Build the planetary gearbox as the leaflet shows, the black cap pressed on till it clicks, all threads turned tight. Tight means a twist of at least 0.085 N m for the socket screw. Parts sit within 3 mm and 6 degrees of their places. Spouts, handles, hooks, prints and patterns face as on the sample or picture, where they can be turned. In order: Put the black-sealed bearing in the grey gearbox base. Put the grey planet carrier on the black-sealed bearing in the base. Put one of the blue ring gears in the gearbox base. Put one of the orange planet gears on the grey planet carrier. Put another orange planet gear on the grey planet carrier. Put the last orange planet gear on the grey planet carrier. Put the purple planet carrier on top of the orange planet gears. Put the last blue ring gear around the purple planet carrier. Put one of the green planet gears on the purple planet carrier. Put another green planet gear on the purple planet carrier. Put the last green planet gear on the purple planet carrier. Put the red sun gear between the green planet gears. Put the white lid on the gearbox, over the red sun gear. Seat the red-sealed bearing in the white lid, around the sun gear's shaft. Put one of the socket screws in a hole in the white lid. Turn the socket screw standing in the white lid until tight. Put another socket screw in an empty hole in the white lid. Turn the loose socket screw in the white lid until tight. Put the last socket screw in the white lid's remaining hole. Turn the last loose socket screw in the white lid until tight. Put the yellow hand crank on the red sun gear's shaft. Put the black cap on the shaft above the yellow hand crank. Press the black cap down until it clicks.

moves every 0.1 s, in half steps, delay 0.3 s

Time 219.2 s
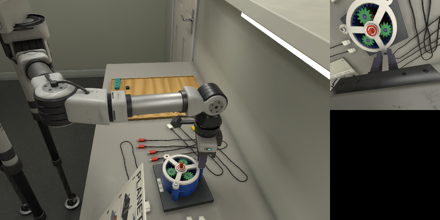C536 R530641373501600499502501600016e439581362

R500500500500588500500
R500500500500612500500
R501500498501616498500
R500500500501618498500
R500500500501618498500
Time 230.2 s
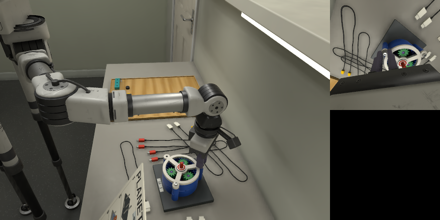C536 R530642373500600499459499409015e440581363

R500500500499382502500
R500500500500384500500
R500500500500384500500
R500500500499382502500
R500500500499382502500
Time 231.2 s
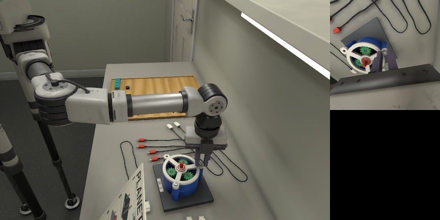C536 R530642372501600499600500509015e439581363

R499500502500382500500
R500500500500384500500
R500500500499390502500
R500500500499428502500
hold
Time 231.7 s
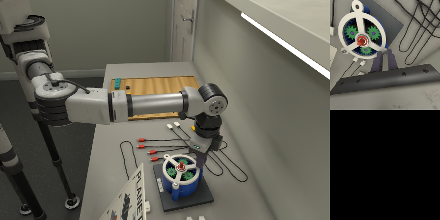C536 R530642373501600499543501590015e440581363

hold
hold
R500500500500546500485e500506500
R500500500501592498500
R500500500501616498500
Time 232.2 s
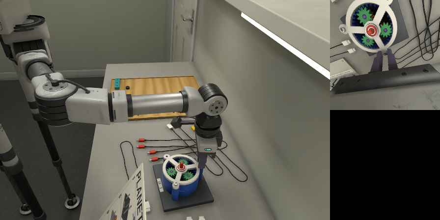C536 R530642373500600499502501600015e440581363

R500500500501616498500
R502500501500616500500
R500500500500618500500
R500500500501618498500
R500500500501618498500
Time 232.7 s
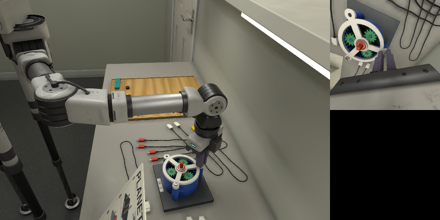C536 R530642373500600499575500566009e439581363

R501500498501618498500
R500500500500616500500e500508500
R500500500498616499500
R500500500499618497500
R501500498501618498500
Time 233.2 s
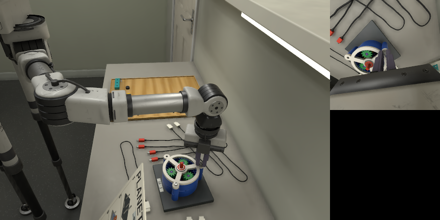C536 R530642373500600499595500469009e440581363

R501500498501618498500
R501500498500616500500
R501500498498616499500
R501500498498618499500
R501500498499618497500
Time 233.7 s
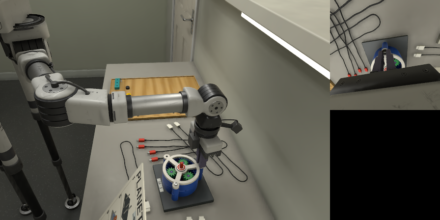C536 R530642373500600499521499402009e439582363

R501500498501618498500
R501500498501618498500
R501500498500618500500
R501500498498616499500
R501500498498616499500e502502501
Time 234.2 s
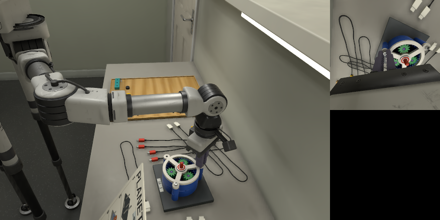C536 R530642373500600500426500432009e439581362

R501500498501618498500
R501500498501618498500
R501500498501618498500
R501500498500618500500
R501500498500602500510
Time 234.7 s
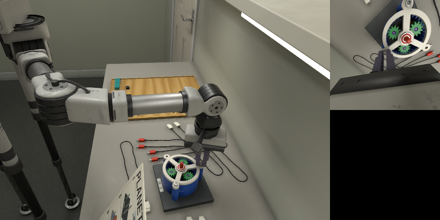C536 R530642373500600499404500529009e440581363

R501500498498526499506
R501500498498444499500
R500500500500396500500
R500500500499386502500
R500500500499386502500
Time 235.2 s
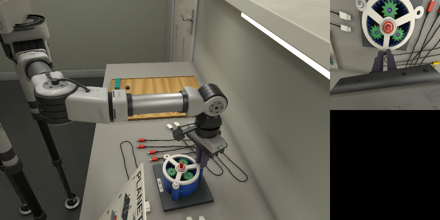C536 R530642373500600499440501580016e440580363

R500500500499386502500
R500500500500386500500
R500500500500386500500e496506498
R500500500499388502500
R499500502499388502500
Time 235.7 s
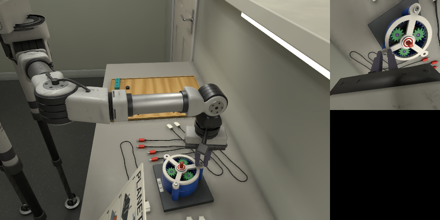C536 R530642373500600499400500493015e440580363

R500498500499386502500
R500498500500386500500
R500500500500386500500
R500500500499388502500
R500500500499388502500
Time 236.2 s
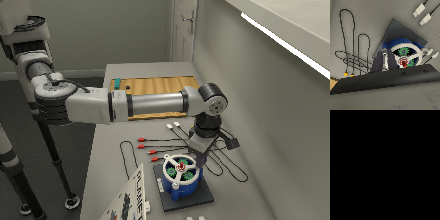C536 R530642373500600499453499412015e440581363

R500500500499386502500
R500500500500386500500
R500500500500386500500
R500498500499388502500
R500500500499388502500
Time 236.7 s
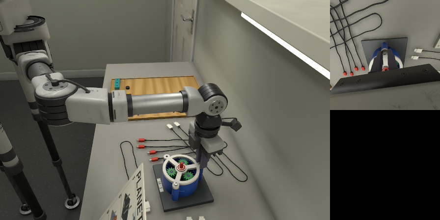C536 R530642373500600499549499413015e440581363

R500500500499386502500
R500500500501394503500
R500500500499432502500
R500500500500472500500
hold
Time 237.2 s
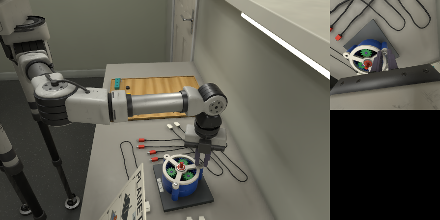C536 R530642373501600499600499494015e439581363

hold
R500500500500546500485
R500500500500590500500
R500500500501612498500
R500500500501612498500
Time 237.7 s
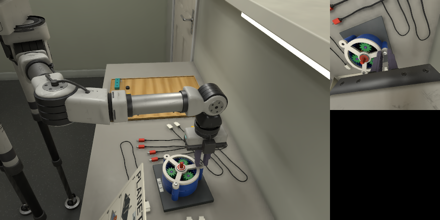C536 R530642372500600499599500513015e439581363

R500500500501612498500
R502500501500614500500
R502500501500614500500
R503500499499614497500
R503500499499614497500
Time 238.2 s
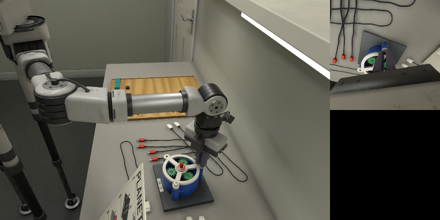C536 R530642373500600499566499425008e439580363

R503500499499614497500
R503500499501612498500
R503500499499612497500e498502499
R501500498499614497500
R501500498499614497500
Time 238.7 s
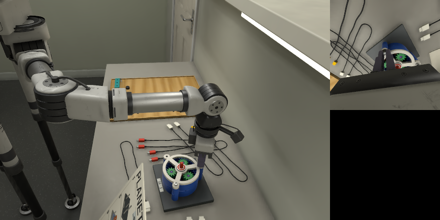C536 R530642373500600499472499404008e440579363

R501500498501614498500
R501500498501614498500
R501500498500612500500
R501500498500612500500
R501500498500614500500
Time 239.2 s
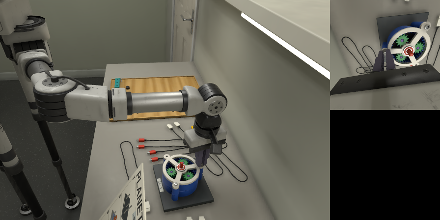C536 R530642373500600499404500472008e439579363

R500500500500500500500
hold
hold
hold
hold
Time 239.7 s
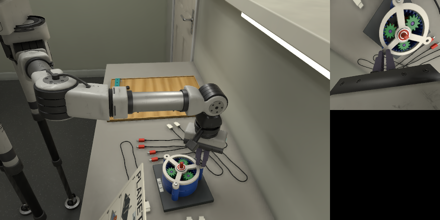C536 R530642373500600499403500524008e440578363

R500500500500506500500
R500500500500532500500
R500500500500558500500
R500500500500562500500
R500500500500550500500
R500500500500528500500
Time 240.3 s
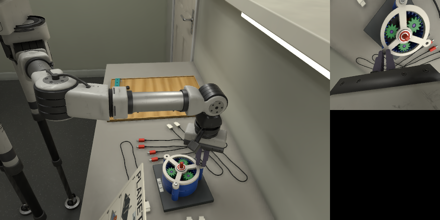C536 R530642373500600499406500535008e440578363

hold
R500500500500502500500
hold
R500500500500506500500
R500500500500528500500
